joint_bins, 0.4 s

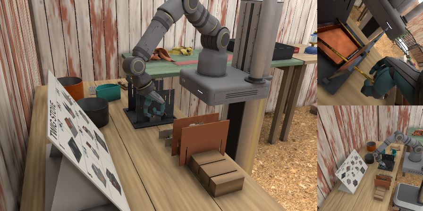R joints -20 47 2 89 14 67 -165, 410 178 54, 18 7 -98, -98 5 -18, 9, tips 15 24 91, 15 54 91, 6 36 62. Torso joints 586. Base. Camera 717 997 497, -34 -85 -41, -93 36 3

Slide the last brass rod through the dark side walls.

128 128 128 128 128 128 128 0 128 130 128 129 123 128 128 128 128 128 128 128 128
